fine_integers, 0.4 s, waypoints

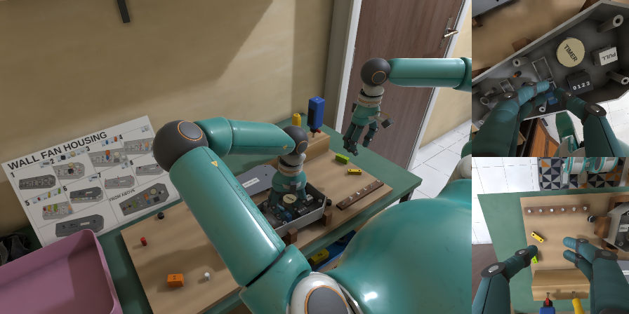R 415 -292 173, 0 1 -100, 0 100 1, 39, tips 0 -29 145, 12 28 147, -12 28 147. L 398 6 92, 1 4 -100, -43 -90 -4, 8, tips 0 13 146, 12 -10 146, -12 -13 147. Base. Camera -51 397 736, 70 -38 -60, -53 -85 -7
41534,-29246,17302,-44,31415,99,3929,0,-2864,14535,1151,2761,14679,-1152,2788,14666,39782,556,9239,-30208,6881,-24,758,0,1331,14575,1152,-1002,14633,-1151,-1271,14704,0,0,0

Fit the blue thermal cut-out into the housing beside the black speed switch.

41550,-29228,17291,-44,31415,98,3941,0,-2803,14530,1152,2704,14670,-1151,2805,14664,39999,521,9140,-30089,6986,-294,557,0,1205,14502,1152,-1018,14676,-1152,-1072,14604,-19,-14,-1
